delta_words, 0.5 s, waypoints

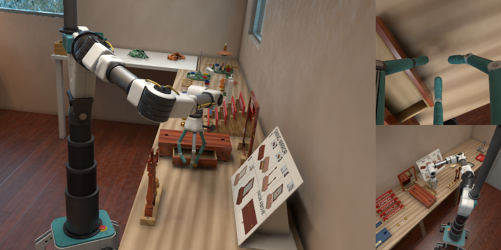R 78 727 1321, 0 99 -11, -83 -6 -56, 40, tips 0 -26 200, 23 13 199, -23 13 199. Base. Camera 784, 4 39 92, 100 -9 0

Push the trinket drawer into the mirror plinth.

R left 1 down 17 away 40 cw 1 close 1i500500500m500500500 B500500500
